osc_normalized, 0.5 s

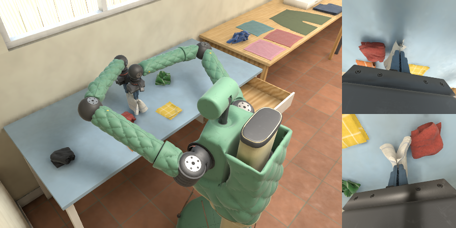R 714 -56 942, 13 -2 -99, 12 99 0, 2. L 807 -69 942, -14 2 -99, -13 -99 0, 2. Base. Camera -353 895 2031, 48 -58 -66, -78 -63 -1

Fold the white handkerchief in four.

[-0.024, -0.191, -0.125, 0.030, -0.006, 0.000, 1.00, -0.025, -0.191, -0.123, 0.031, -0.004, 0.001, 1.00, 0.000, 0.000, 0.000]
